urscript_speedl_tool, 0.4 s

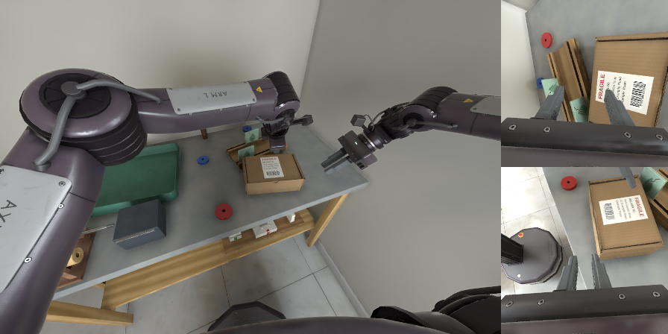R 249 385 383, -65 76 -3, -6 -1 100, 20. L 90 366 499, 13 80 59, 7 59 -81, 60. Base. Camera 554, 0 71 71, 100 0 0

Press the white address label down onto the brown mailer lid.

halt
